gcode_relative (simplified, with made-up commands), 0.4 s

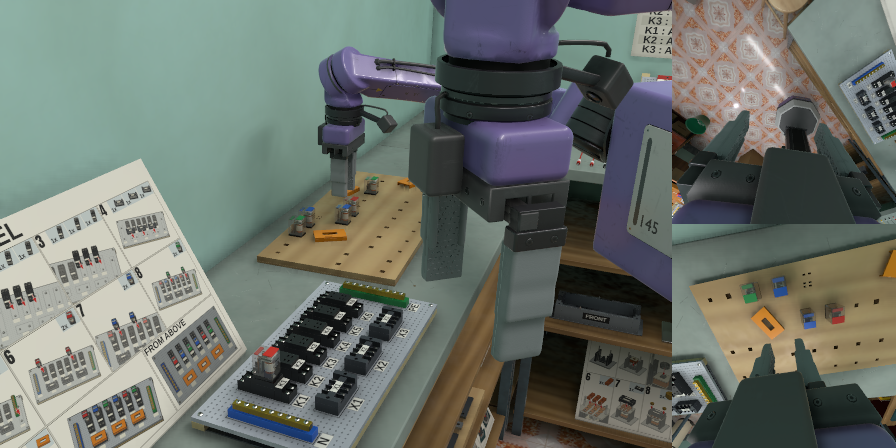R 380 -561 108, 1 0 -100, -61 -79 -1, 31. L 542 249 330, 0 0 -100, 0 -100 0, 94. Camera 743 604 549, -26 -88 -39, -96 29 1

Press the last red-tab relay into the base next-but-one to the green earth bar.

T1 G91 G1 X-33.3 Y-64.5 Z-22.2 A-0.2 B0.1 C0.4 S31.1
